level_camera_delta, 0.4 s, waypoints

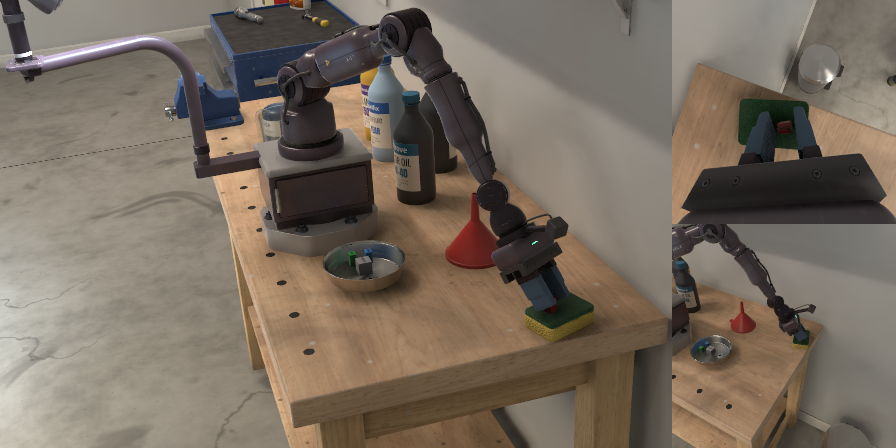R 269 735 1207, 40 80 -44, -73 -1 -68, 26. Camera 793, -4 43 90, 100 9 0

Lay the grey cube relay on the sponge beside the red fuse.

R481472515501501500500
